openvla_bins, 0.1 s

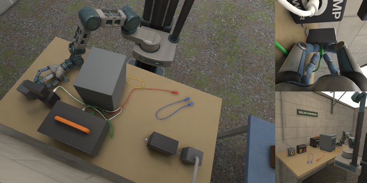R -598 -56 932, -77 59 -25, -47 -78 -41, 23, tips 0 -20 158, 20 0 157, 0 22 158, -21 0 158. Base. Camera 922, 9 -42 -90

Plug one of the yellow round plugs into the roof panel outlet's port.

134 127 126 128 128 128 36 128 128 128 128 128 128 128 128 128 129 128 127 128 128 128
